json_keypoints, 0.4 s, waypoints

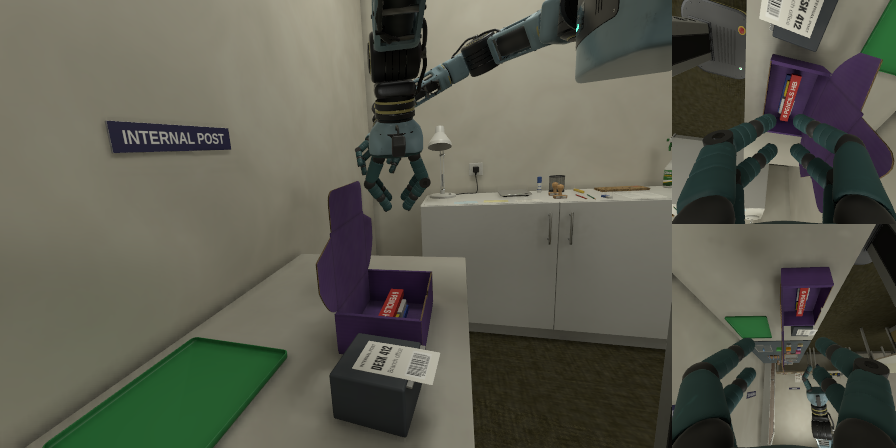R 539 -242 341, -2 71 -70, -100 -3 1, 62, tips 19 -38 131, 19 41 131, -19 41 131, -19 -41 131. L 409 107 298, 8 -26 -96, 97 25 2, 17, tips 19 17 130, 19 -16 130, -19 -15 130, -19 15 130. Base. Camera 286 673 382, 38 -90 -20, -92 -37 -9
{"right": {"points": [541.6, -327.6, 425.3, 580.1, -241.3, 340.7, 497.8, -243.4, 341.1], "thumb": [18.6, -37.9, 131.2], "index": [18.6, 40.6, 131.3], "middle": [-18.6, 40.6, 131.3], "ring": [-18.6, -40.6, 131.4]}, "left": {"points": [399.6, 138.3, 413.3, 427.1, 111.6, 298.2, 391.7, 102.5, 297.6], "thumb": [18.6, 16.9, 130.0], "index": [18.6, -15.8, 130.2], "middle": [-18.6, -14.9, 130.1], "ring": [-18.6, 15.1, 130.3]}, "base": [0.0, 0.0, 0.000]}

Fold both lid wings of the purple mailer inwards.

{"right": {"points": [544.7, -287.6, 310.4, 568.7, -202.4, 225.8, 520.1, -202.5, 225.9], "thumb": [18.6, -19.0, 131.3], "index": [18.6, 22.6, 131.4], "middle": [-18.6, 22.7, 131.4], "ring": [-18.6, -22.6, 131.4]}, "left": {"points": [483.6, 247.7, 395.2, 512.1, 198.1, 287.8, 473.2, 191.3, 287.9], "thumb": [18.6, 17.9, 130.8], "index": [18.6, -17.2, 131.1], "middle": [-18.6, -18.7, 130.9], "ring": [-18.6, 18.9, 131.1]}, "base": [0.1, 0.2, 0.000]}
